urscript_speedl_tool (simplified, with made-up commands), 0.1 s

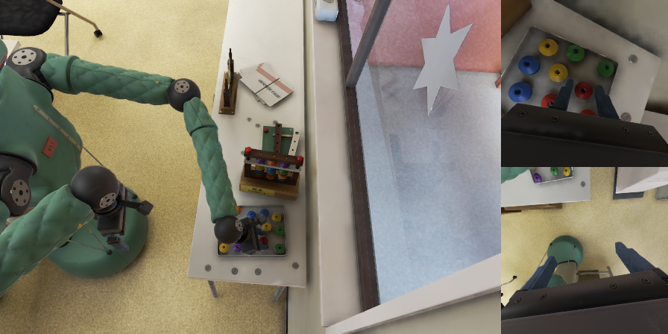R -292 836 306, 0 100 0, 10 0 -100, 110. L 77 1194 382, 56 82 10, 18 0 -98, 41. Base. Camera 1221, 2 87 49, 100 -3 0

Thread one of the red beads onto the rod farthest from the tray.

right: speedl(in_tool([0.000, 0.000, 0.000, 0.00, 0.00, 0.00]), a=5)
right: rq_move(0)
left: speedl(in_tool([-0.014, 0.003, 0.013, 0.00, 0.00, 0.00]), a=5)
left: rq_move(159)
set_base([0.000, 0.000, 0.00])
